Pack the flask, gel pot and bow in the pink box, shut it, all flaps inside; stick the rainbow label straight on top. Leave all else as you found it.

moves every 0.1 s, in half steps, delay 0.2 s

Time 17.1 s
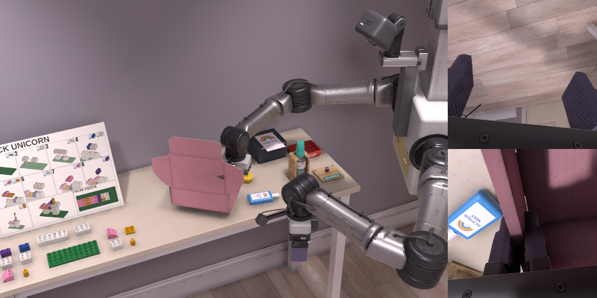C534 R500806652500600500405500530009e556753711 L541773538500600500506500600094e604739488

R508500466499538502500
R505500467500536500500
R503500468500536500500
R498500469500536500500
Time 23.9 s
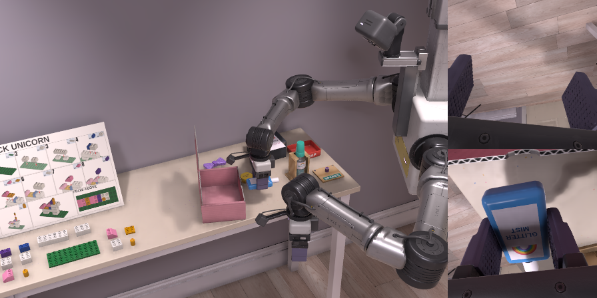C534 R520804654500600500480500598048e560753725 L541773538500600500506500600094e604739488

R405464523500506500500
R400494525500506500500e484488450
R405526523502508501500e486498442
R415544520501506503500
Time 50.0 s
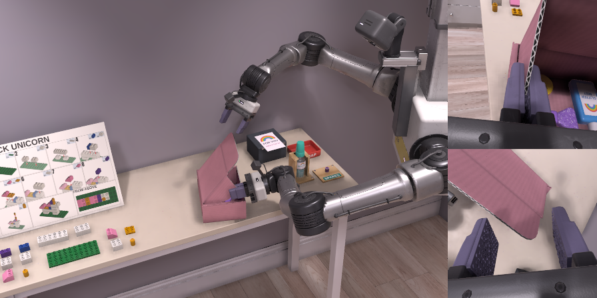C534 R495754664454586477418469548062e569720740 L494797630403519488487500599002e550762559

R468524458534454482500
R475542461534456482500
R483550464530460485500
R498548475522472490500
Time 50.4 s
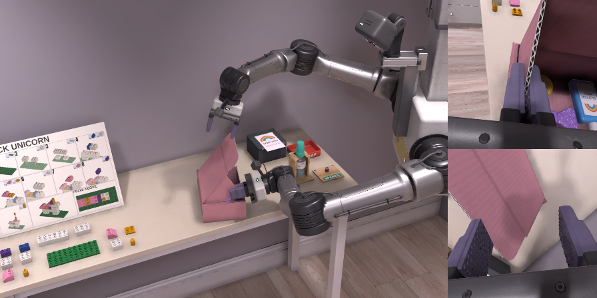C534 R487756654474596488404475509070e560718718 L494797630403519488487500599002e550762559

R512542488514482493500e494510478
R522534499506492496500
R527532503502498496500
R528536505500500496500
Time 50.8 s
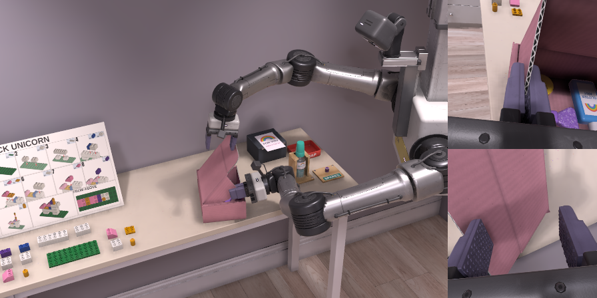C534 R487765650483598498402483487070e556722705 L494797630403519488487500599002e550762559

R524540504501500494500
R518544503501500492500
R510546502502500490500
R502548501503500488500
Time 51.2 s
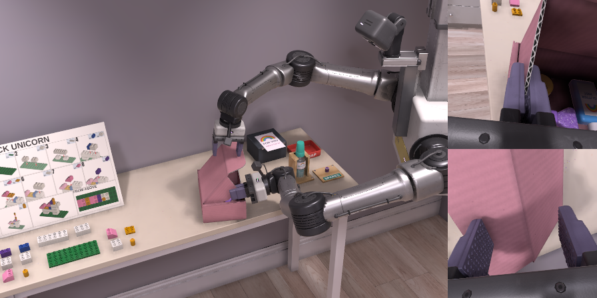C534 R493772650486599498402486487069e556724709 L495798630402518488488499599002e550762559

R497548501501500487491
R494544499502500486500
R491540501502500486500e494520467
R489530500501500498500e499508487
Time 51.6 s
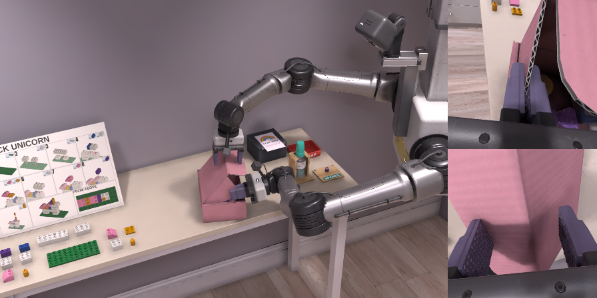C534 R493781650495600499401495487070e555730707 L494798630402519488488499599002e550762559

R491516501500500511500e501504509 L502498501502500501514
R497510501498500510500
hold
hold
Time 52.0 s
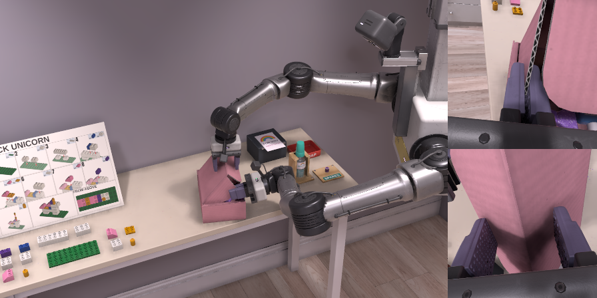C534 R491786650496600500401496487060e554733703 L494798629403519488487499599002e550762559

hold
L500502500
L504502502
L523500503
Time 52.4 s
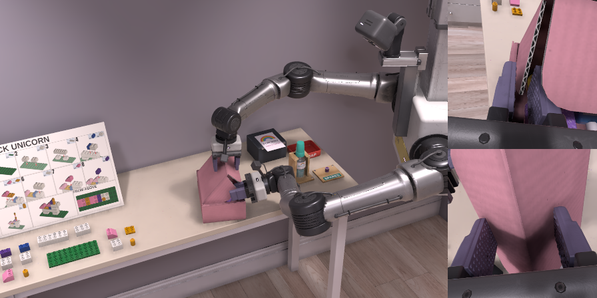C534 R491786650496600499401495487061e555733704 L494797630403519488487499599016e550762559

L543496501499502497500e501498494
L546496489505506483500e503486467
L537494474510510467500
L515496459513516455500
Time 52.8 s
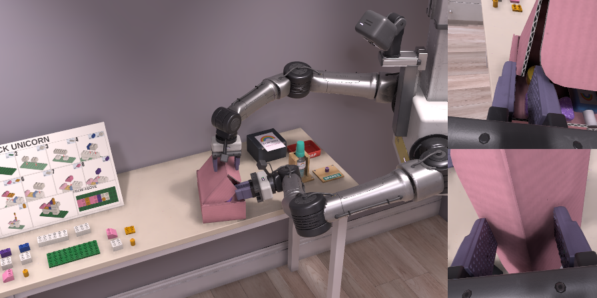C534 R491786650495600499401495487061e555733704 L500797630403521489489499599016e550762558

L495496450516518448500
L488496447519518445500e527460411
L486496452518518447540e526456424
L467508471514516456540e515472461
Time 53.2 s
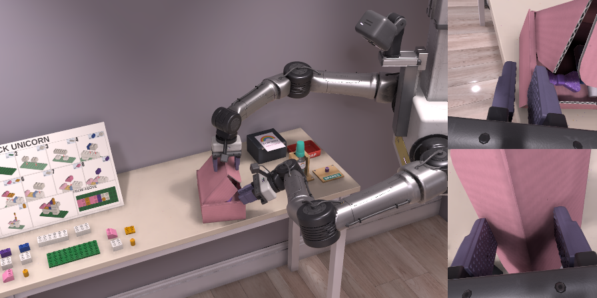C534 R491786650495600499401495487061e555733704 L503796621415553503498491600016e554757543

L447520491511512470540e501488494
L447524506507506483539
L460520511
L481510509
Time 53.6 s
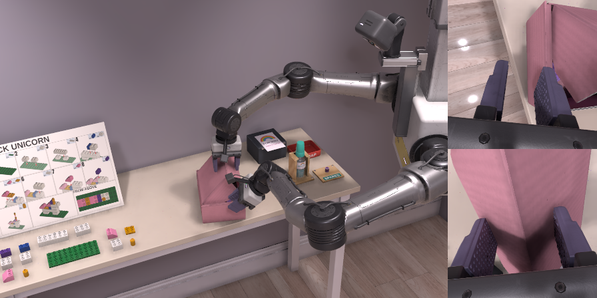C534 R491786650495600499401495487061e555733704 L495799616434573518504480598035e557751533

L494504504
hold
hold
hold
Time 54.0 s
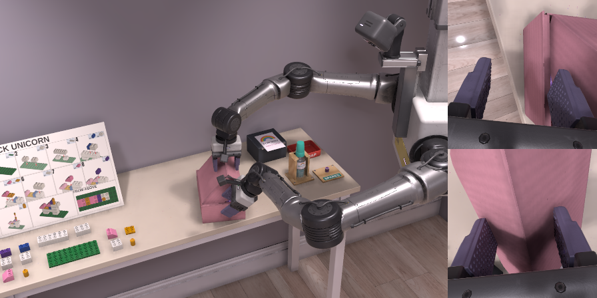C534 R491786650495600499401495487061e555733704 L491800617435574518504480598060e555752536

hold
L489510500
L480518500
L484520502
R500502500501500503496 L494518499
R500506500501500509500 L498514499
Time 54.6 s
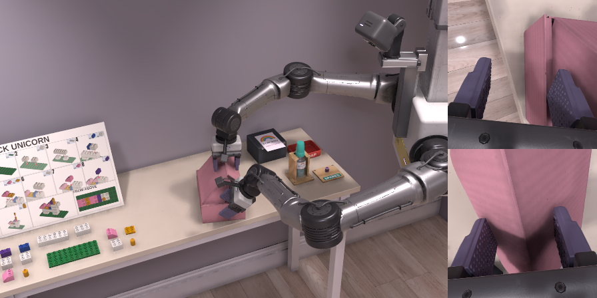C534 R491786650495600499401495487061e555733704 L488803618435574518504480598060e555754538

R503512499497500516492
R506518501497500523500
R510522502496500529500
R510522502495500533500e508492543
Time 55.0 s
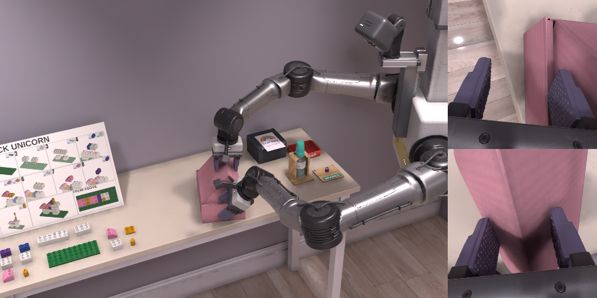C534 R492788650487599498402487487053e555733709 L488804618435574519505478598060e555754538

R508522501494500534500
R508522501497500533500
R508524501496500529500
R504516502497500523500
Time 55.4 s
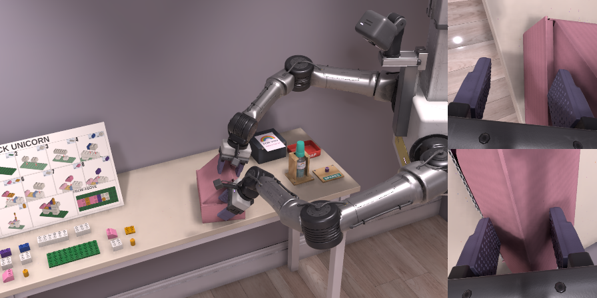C534 R493791650467594496407467488053e557732716 L488804618435574520505478597060e555754538

R502512501497500516500
hold
R502504501
hold
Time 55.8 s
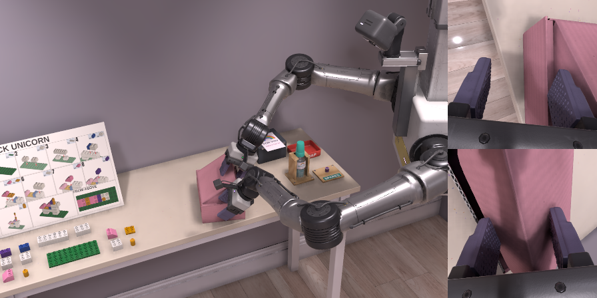C534 R494795650451587494414451489053e558733721 L488804618435574520505478597060e555754538

hold
R500504500500500500497
R499508502499500506500
R501514503499500513500
R502516501
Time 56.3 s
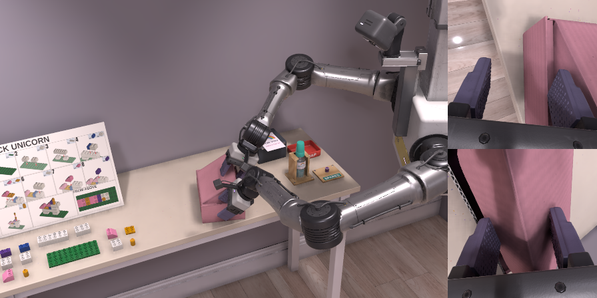C534 R494795650449586493415448489053e558734721 L488804618435574520505478597061e555754538

R504516502501500498509
R506514502502500486500
R506514502504500476500
R507512503505500467500
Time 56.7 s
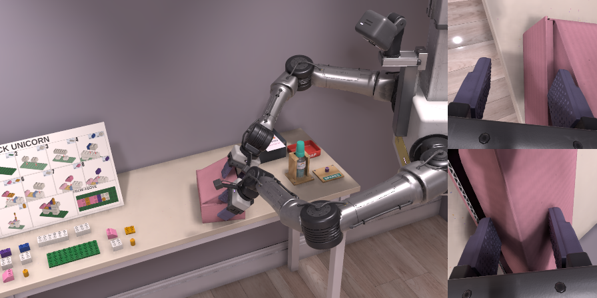C534 R495798650447585493416447489052e558735722 L488804618435574520505478597061e555754538

R510512502505500463500e493500475
R511512500504500460500e490504467
R509514499506500461500
R509518499505500463500
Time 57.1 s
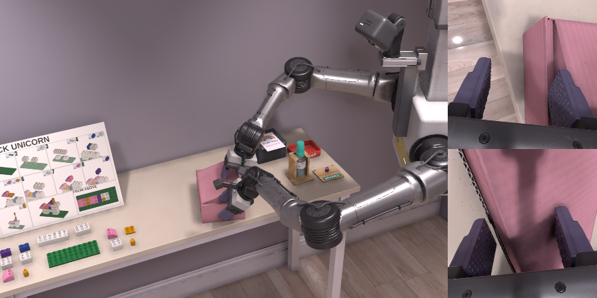C534 R497800651468595496406468488063e557735718 L488804618435574520505478597061e555754538

R508520501504500465500
R506522501503500473500
R504520500502500481500
hold
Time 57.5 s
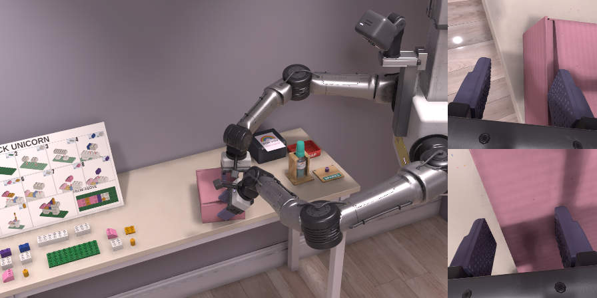C534 R498803651494600499401494487062e555739711 L488804618435574520505478597061e555754538

R503506499502500496500
hold
hold
R503500499 L502508496
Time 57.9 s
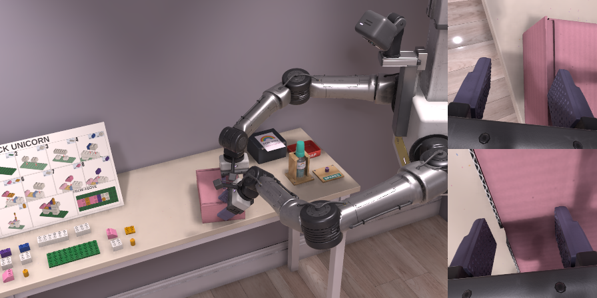C534 R498805651499600500401500487062e555741708 L488804618435574520505478597061e555754538

R503480499 L502490496
R504458502500500500492 L501466498496500500492
R505436509501506503500e506452518 L497438503496506500500
R511430520504514506492 L493430506496516500492
R525450543509528515500 L490452513491534501500
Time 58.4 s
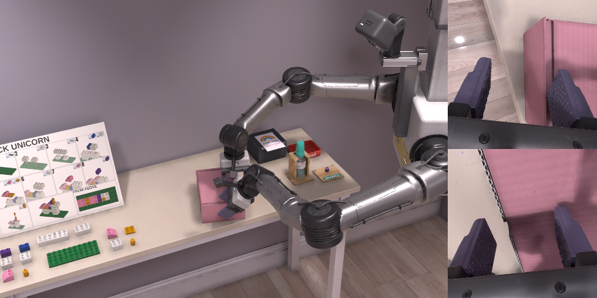C534 R499801651500600500401500487062e555739709 L488801618435574519505479598060e555752538

R542480564512542523492 L490484519489550500500e497472501
R550496576515550526492 L489500521489556500492
R550500576515552526492 L487502520489558500500
R548500575515550526492 L485502520487558499492
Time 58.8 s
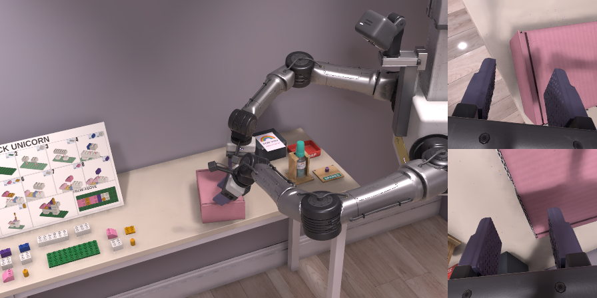C534 R504791660489599507401489507050e558728719 L486791620441575529527485595052e554745537

R548500575515550526492 L488504519487558501500
R550500576515552526494e526474541 L491506520487558501492
R552498577515552526500 L490506519487558499500
R552498577516552524500 L488504519489558500492
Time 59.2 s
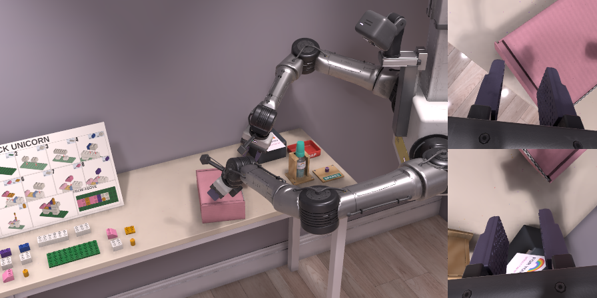C534 R516790678475593527417465543032e566721735 L483791625459579545568494573033e552744542

R551498574516550524500 L488504517488558502500
R550500571514548523500 L491506516488556502492
R546500565514544523500e519494528 L491504516489550500500
R536500552512536518500 L493504512491540501494
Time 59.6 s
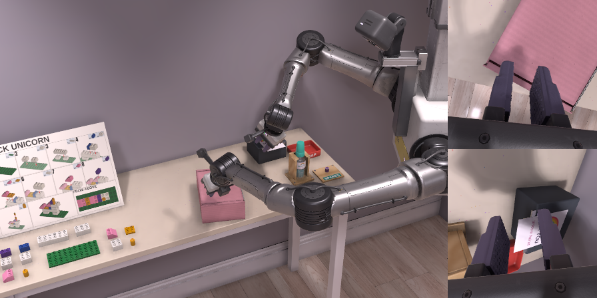C534 R526790692472585545442448563032e570719741 L481792628478583551590498543021e550747549

R524498534508524512500 L495502507493526501500
R513500516502512505500 L497502501496514500497
hold
hold
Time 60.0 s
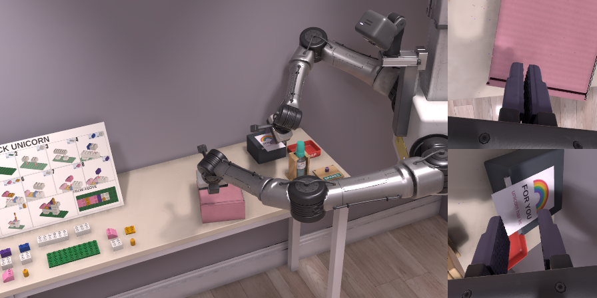C534 R534790704474577559469436570032e573719746 L479793631493587550599500514000e548749560

hold
R500524500
R500550504
R499560508
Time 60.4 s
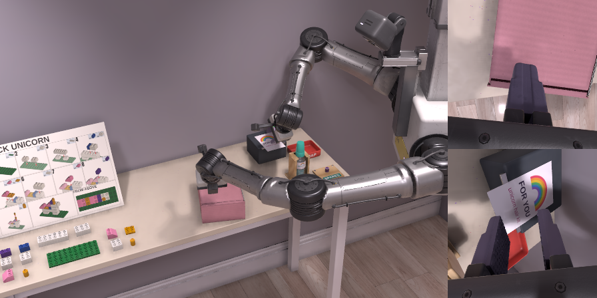C534 R534790704474577559469436570032e573719746 L479793631494587549599500513000e548749560

R495554511
R494544515e494522498
R493530517500500500492
R494508515
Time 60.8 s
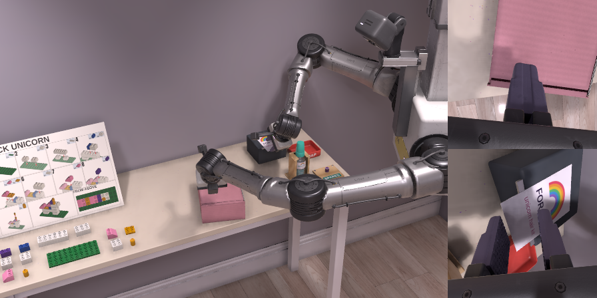C534 R534801706474577559469436570032e571726746 L479793631494587549599500513000e548749560

R497488512
R497478507
R497480507
R497488507502500501492
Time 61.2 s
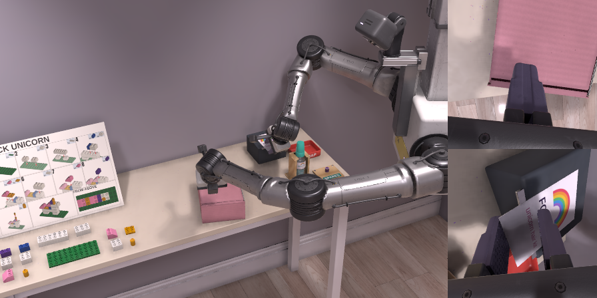C534 R533803709474577559469436570031e572727747 L479793631494587549599500513000e548749560

hold
R498502504500500500493
hold
R498502504500500500496
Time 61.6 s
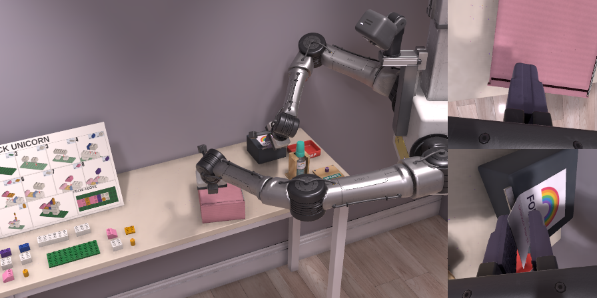C534 R533800709474577559469436570017e573725748 L479793631494587549599500513000e548749560

hold
R499500502500500500497
hold
hold
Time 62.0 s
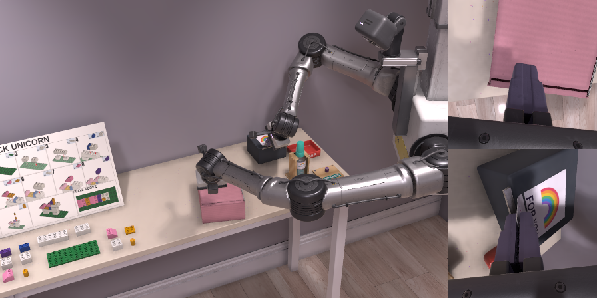C534 R532801710475577559469436570001e573725748 L479793631494587549599500513000e548749560

hold
R499478497
R499454497
R501432498e517458507
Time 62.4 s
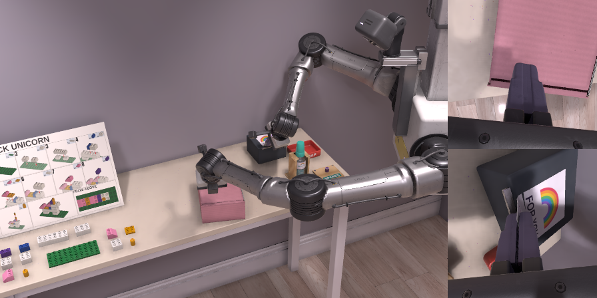C534 R532800710475577559469436570000e573725748 L479793631494587549599500513000e548749560

R498420499e519452506
R492416492502496501500e517450501
R484422480502488501500
R465442455500472500500
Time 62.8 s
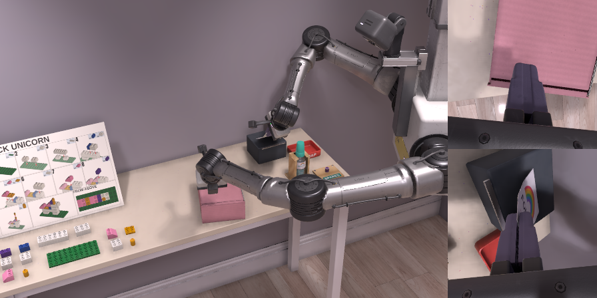C534 R532787710474577559469436570000e576717749 L479793631494587549599500513000e548749560

R446466433500458500500
R433488417500450500500
R430502414500448500500e467500451
R431510412500446500500e468504452
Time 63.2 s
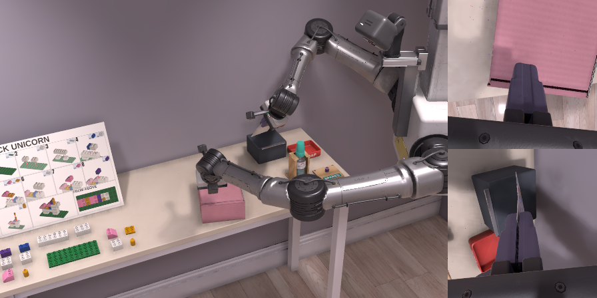C534 R523774699461576551454436561000e574711742 L479793631494587549599500513000e548749560

R431510412500444500500e469510454
R432510410499446502500e472514458
R432508410497446501500e473514456
R434510411498446499500
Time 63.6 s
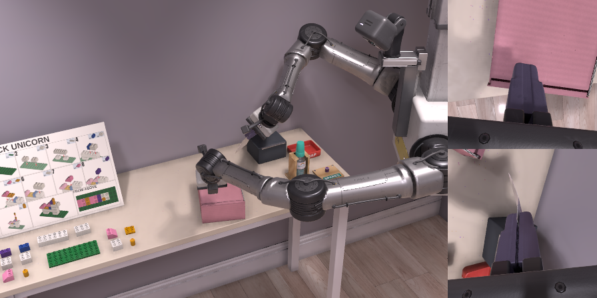C534 R508776680445577533433436538000e567712732 L479793631494587549599500513000e548749560

R434510411500446500500
R438512415499448502500
R445508420499452502500
R457506438499462502500e484516465
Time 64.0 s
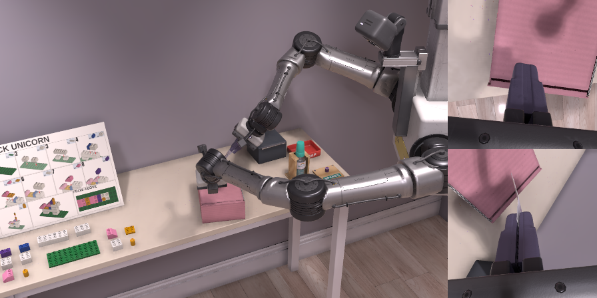C534 R496777663437577512424436513000e563715725 L479793631494587549599500513000e548749560

R470504459498474499500e491510476
R484504480498486499500e496506490
hold
hold
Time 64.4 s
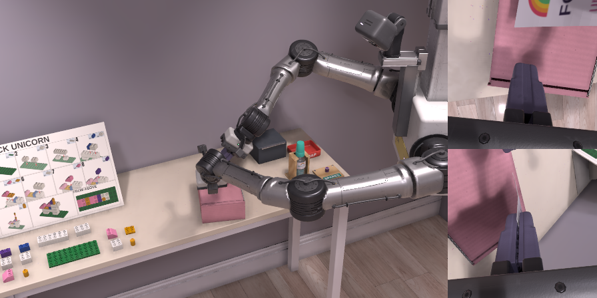C534 R486779649436577493424436492000e559719717 L479793631494587549599500513000e548749560

hold
R500514500
R500526500
R506532501
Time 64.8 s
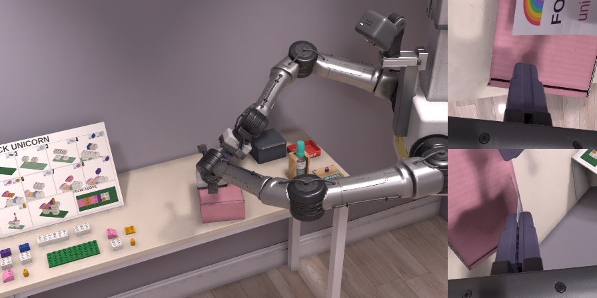C534 R486779648436577492424436490000e559720717 L479793631494587549599500513000e548749560

R512530503
R516526503
R520526504
R523526503
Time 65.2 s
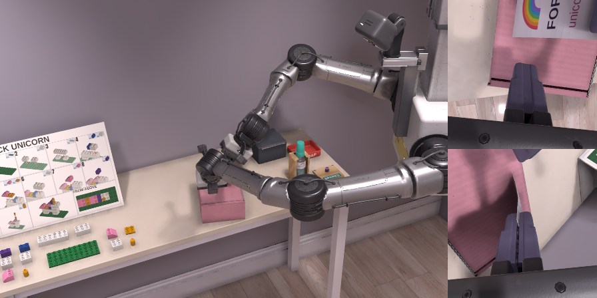C534 R488786649436577492424436490000e559723718 L479793631494587549599500513000e548749560

R520528504 L500500504
R516528503 L497504523
R513530501 L494508545
R510530502 L491510572e495500572
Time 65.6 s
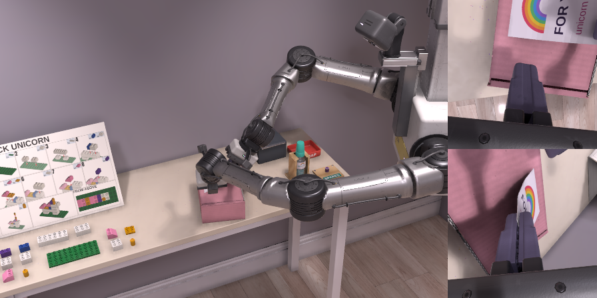C534 R492791649436577491424436490000e559725719 L479793631494587549599500513000e548749560

R508530501 L489514587e497500594
R506528502 L490524585
R504524502e499506497 L491536568
R503514499e498502495 L496538540
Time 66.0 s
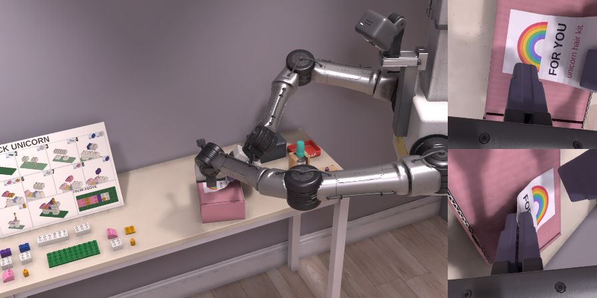C534 R494797649436577492424436490000e558729720 L477795645494587550599500512000e547749575

R501504498500500500516 L498534514
L498520499
hold
hold
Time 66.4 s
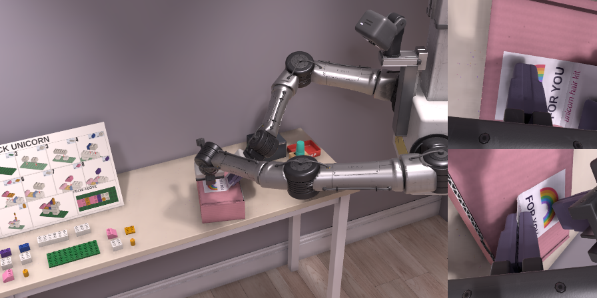C534 R494800650436577492424436490000e558730719 L476802655494587550599499513000e548753589

hold
hold
hold
hold
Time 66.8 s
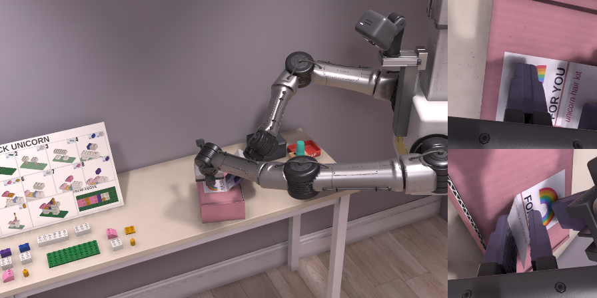C534 R494800650436577492424436490016e558731719 L476802655494587550599500513000e548753589

R519498502
R539496506
R550496506
R550496506500500500540
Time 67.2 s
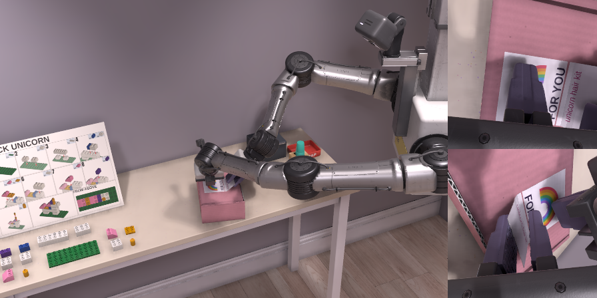C534 R496800650436577492424436490016e558730720 L476802655494587550599500513000e548753589

R549490512500500500540
R549478519500500500540
R548460531500500500540e523466543
R549444543500500500540e533452551 L503504499
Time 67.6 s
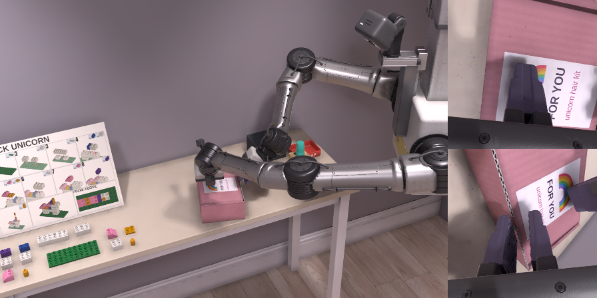C534 R506799651436577491424436490021e560729725 L476802655494587550599500513000e548753589

R550438550501500498540 L511490500
R547440548501500498540 L523474501
R537454535500500500538 L538480503
R525468524 L546500504
